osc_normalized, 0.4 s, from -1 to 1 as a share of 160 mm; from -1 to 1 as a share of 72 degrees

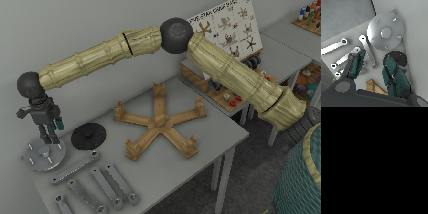R 939 -284 203, -1 1 -100, 0 -100 -1, 56. Camera 502 416 1033, 4 -70 -71, -100 -1 -4

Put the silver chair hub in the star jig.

[0.396, -0.081, -0.262, 0.000, 0.000, 0.000, 0.01]
